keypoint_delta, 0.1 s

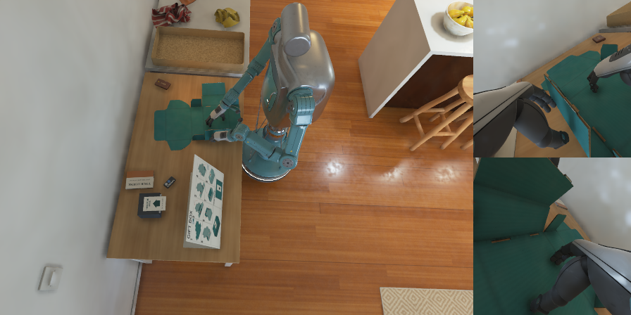R -33 1527 920, -1 100 -1, -88 -2 -47, 82, tips 15 -2 124, 21 94 126, 4 96 126. L -6 1446 757, -3 97 22, 100 2 4, 54, tips 15 -13 124, 22 -81 126, 4 -81 125. Base. Camera 1544, 6 91 41, 100 -6 0

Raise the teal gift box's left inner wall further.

R498473504485498492525502513t500512500i500489500m500488500 L501479483506500500497500500t500501500i501500500m500500500 B500500500
